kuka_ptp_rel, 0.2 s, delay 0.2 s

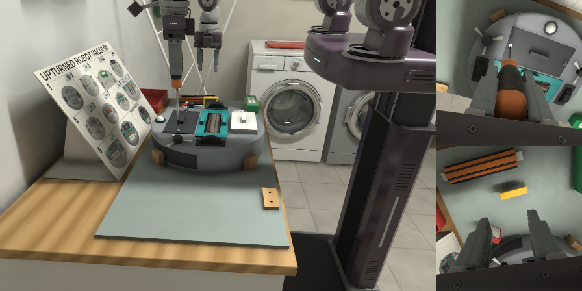R joints 4 24 38 85 0 33 -93, 459 -214 172, 0 0 -100, -100 1 0, 46. L joints -4 29 22 79 0 50 -168, 514 155 255, 0 0 -100, 13 -99 0, 30. Torso joints 792. Base. Camera 386 914 436, 2 -89 -46, -100 -4 3

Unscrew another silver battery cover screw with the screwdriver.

L: PTP_REL {A1 0.02, A2 0.58, A3 0.28, A4 -0.17, A5 -0.03, A6 -0.58, A7 7.33}
L: GRIP(20.5)
